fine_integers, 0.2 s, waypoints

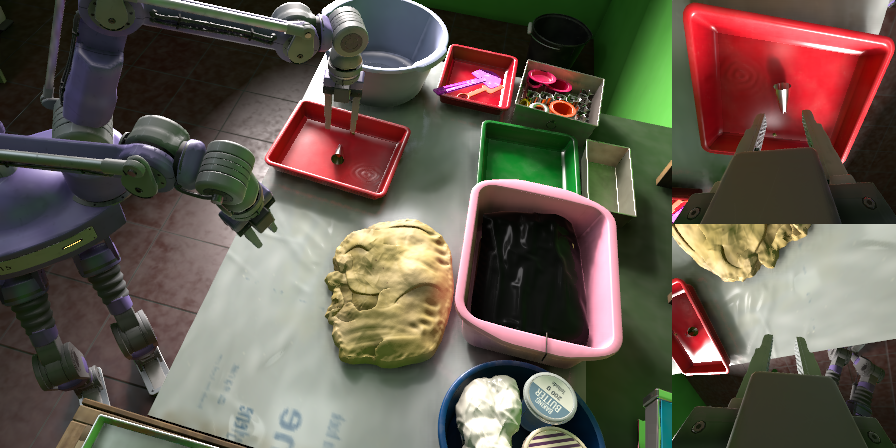R 365 386 161, -17 27 -95, 29 -91 -31, 27. L 129 680 108, -3 1 -100, -58 -81 1, 44. Camera 933 169 965, -52 33 -79, 49 87 5
36540,38638,16149,-28050,-4515,1820,2709,12853,68004,10771,-29871,9622,466,4408

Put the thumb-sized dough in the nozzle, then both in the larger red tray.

done
